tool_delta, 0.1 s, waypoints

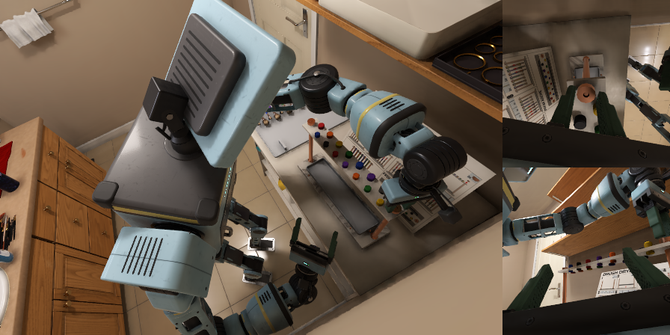R 51 710 227, 28 -68 68, 87 -13 -48, 99. L 253 623 245, 0 100 0, -99 0 -14, 30. Base. Camera 906, -17 82 54, 98 20 0

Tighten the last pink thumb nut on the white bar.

R500500500499500501500 L500500511500500490500 B500500500
